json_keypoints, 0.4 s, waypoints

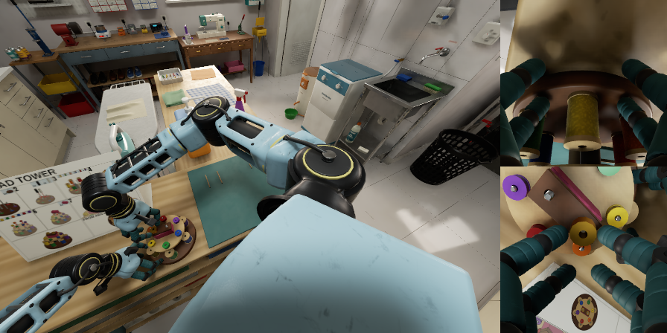R 478 -64 136, 0 0 -100, -18 98 0, 22, tips 19 -20 131, 19 19 130, -19 14 129, -19 -15 130. L 457 6 26, -4 -35 -94, 99 -11 0, 60, tips 19 38 131, 19 -38 131, -19 -38 131, -19 39 131. Base. Head -60 50. Camera 91 -66 685, 32 -55 -77, -86 -51 0
{"right": {"points": [477.9, -64.8, 256.0, 481.8, -85.1, 135.9, 474.2, -43.7, 136.1], "thumb": [18.8, -19.5, 131.0], "index": [18.6, 18.8, 130.5], "middle": [-18.6, 14.2, 129.4], "ring": [-18.6, -14.6, 129.6]}, "left": {"points": [462.0, 48.4, 138.4, 497.0, 2.2, 26.0, 417.9, 10.5, 26.1], "thumb": [18.6, 37.7, 131.2], "index": [18.6, -38.0, 131.0], "middle": [-18.6, -38.5, 130.9], "ring": [-18.6, 38.7, 130.8]}, "base": [0.0, 0.0, 0.000], "head": [-1.041, 0.881]}

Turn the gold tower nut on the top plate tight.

{"right": {"points": [465.8, -49.1, 256.3, 485.8, -55.2, 136.2, 445.1, -43.2, 136.3], "thumb": [18.8, -19.4, 131.3], "index": [18.6, 19.8, 131.5], "middle": [-18.6, 19.2, 130.4], "ring": [-18.6, -19.5, 131.5]}, "left": {"points": [460.9, 47.6, 132.5, 496.5, 2.7, 19.7, 416.9, 11.0, 19.7], "thumb": [18.6, 38.0, 131.2], "index": [18.6, -38.3, 131.1], "middle": [-18.6, -43.6, 131.9], "ring": [-18.6, 42.7, 131.8]}, "head": [-1.040, 0.881]}
